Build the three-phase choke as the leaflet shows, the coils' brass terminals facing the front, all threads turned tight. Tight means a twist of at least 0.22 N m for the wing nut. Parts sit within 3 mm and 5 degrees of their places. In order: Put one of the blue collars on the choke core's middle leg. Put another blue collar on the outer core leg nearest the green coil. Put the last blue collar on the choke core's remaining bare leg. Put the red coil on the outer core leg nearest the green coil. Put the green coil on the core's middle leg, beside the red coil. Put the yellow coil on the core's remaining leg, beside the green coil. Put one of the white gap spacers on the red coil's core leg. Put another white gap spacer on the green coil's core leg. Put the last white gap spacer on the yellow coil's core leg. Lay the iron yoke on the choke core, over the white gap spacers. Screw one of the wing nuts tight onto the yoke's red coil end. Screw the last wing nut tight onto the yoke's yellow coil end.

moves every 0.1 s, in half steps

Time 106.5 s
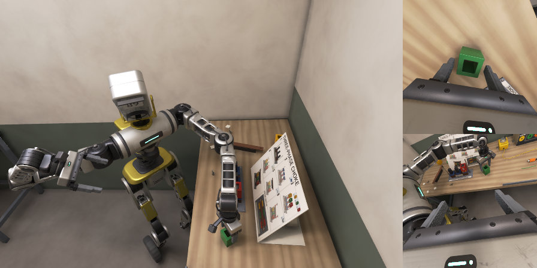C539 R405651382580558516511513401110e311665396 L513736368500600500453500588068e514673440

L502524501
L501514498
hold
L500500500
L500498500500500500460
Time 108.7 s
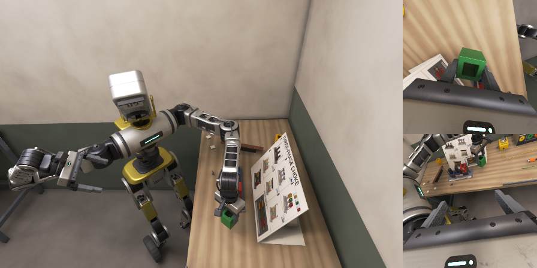C539 R405651382580558516511513401110e311665396 L515713377501600500425501566052e522661448

L510446551500440500500
L509448550500438500500
L509448550500438500500
L509448550502440501500
L510448551500440500500
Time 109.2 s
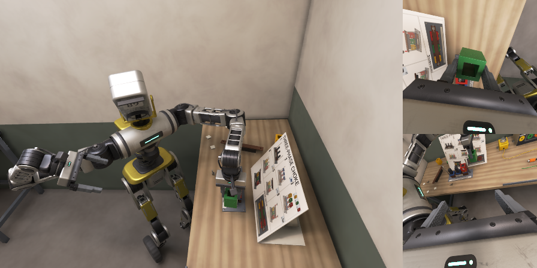C539 R405651382580558516511513401110e311665396 L518699390500600500401500516052e530655461

L510452551500440500500
L510460551500440500500
L509470553500438500500
L510484556502438501500
L511494559502440501500e516496554
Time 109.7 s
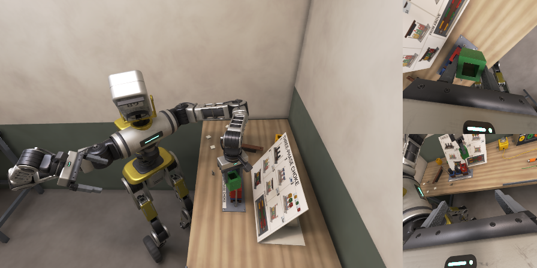C539 R405651382580558516511513401110e311665396 L521691405500600500408500460052e534651474

L513506560500440500500e515500559
L512516561500440500500e514504565
L511524563500440500500e513512564
L511526563500438500500e510514565
L514526562502438501500e507514566
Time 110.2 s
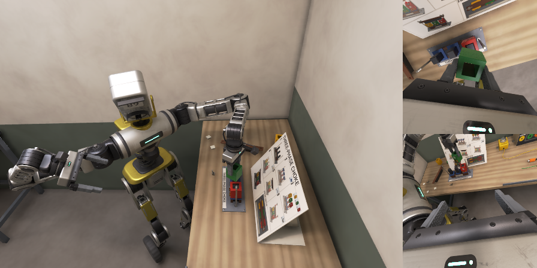C539 R405651382580558516511513401110e311665396 L524696422500600500445500417052e538653491

L514528562502440501500e503514568
L511534559500444500500
L509538553500448500500
L507540538502464501500
L504536523502480501500
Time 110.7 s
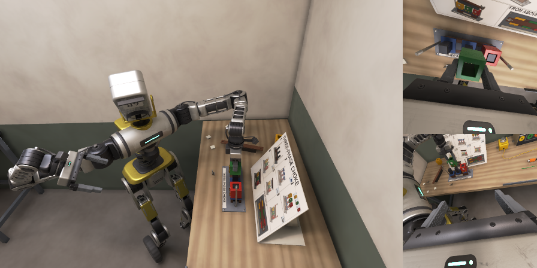C539 R405651382580558516511513401110e311665396 L527706436499600500490500401052e538658507

L502520508
L499504502
hold
hold
hold
L498504499
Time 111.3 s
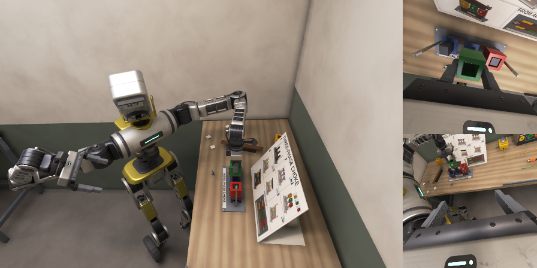C539 R405651382580558516511513401110e311665396 L527709437499600500493500400052e538660508

L498512499
L498514499
L500512500
L500516500
L500520500
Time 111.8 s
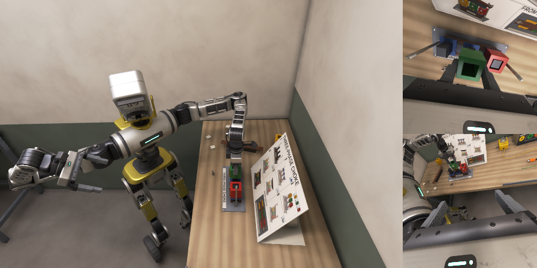C539 R405651382580558516511513401110e311665396 L527714437499600500493500400052e539661508

L500528500
L498536499
L499538502
L500534500
L500526500
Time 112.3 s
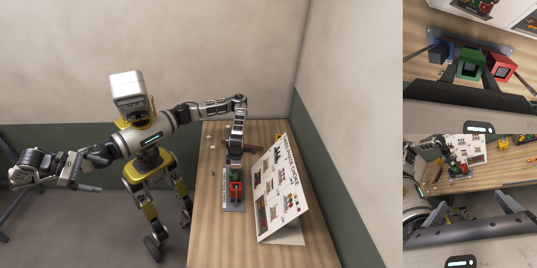C539 R405651382580558516511513401110e311665396 L527724437499600500493500400052e539664508

L498518499
L500506500
hold
L499498502
hold
hold
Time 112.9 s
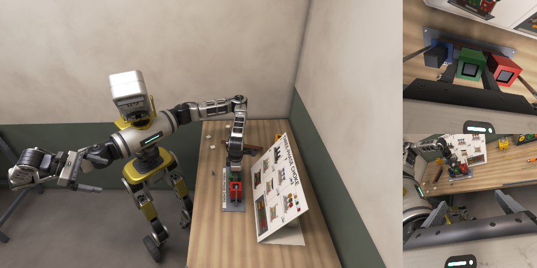C539 R405651382580558516511513401110e311665396 L527727437500600500493500400052e539665508

L500500500500500500510
L500500500500500500507
hold
hold
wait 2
L500482500
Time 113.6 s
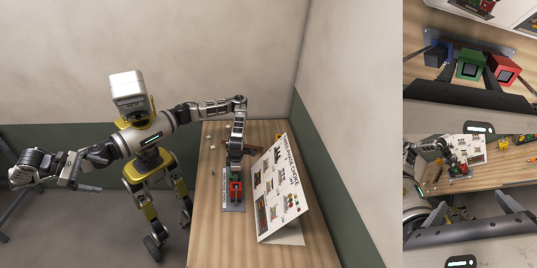C539 R405651382580558516511513401110e311665396 L527727437500600500493500400059e539665508

L501462503500498500500e498480504
L511442513500492500500
L527432529500486500517
L549440548500476500500
L564454563500468500500
